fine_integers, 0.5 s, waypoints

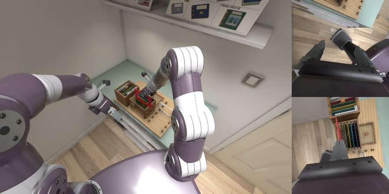R 513 -180 1108, 44 26 -86, 50 -87 0, 2. L 356 36 1211, -3 -26 -96, -80 -58 19, 94. Base. Camera 15 -26 1710, 60 -21 -77, -33 -95 0
51281,-17997,110756,-28053,-7506,-7656,154,35621,3599,121086,25810,-12867,1296,9400,0,0,0

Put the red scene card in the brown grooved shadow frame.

55269,-16580,109345,-28110,-7499,-7737,0,35590,3586,121102,25798,-12867,1302,9400,-28,-35,14
